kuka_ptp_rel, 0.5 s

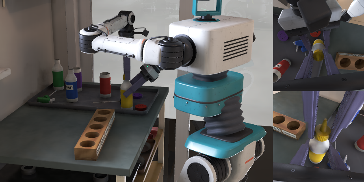R joints 63 32 -84 123 34 -55 44, 441 67 92, 46 61 -64, 80 -60 0, 52. L joints 94 23 -83 98 95 -97 -54, 437 61 166, 0 -1 -100, -78 63 0, 31. Torso joints 338. Base. Camera -858 1357 701, 66 -69 -31, -72 -69 0

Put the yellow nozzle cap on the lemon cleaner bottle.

R: PTP_REL {A1 -0.13, A2 -0.03, A3 -0.06, A4 -0.09, A5 -0.16, A6 0.08, A7 0.00}
R: GRIP(40.0)
L: PTP_REL {A1 -0.81, A2 -0.13, A3 0.69, A4 -0.50, A5 -0.28, A6 -0.44, A7 -58.01}
L: GRIP(18.4)
SET_torso({t1 1.0})
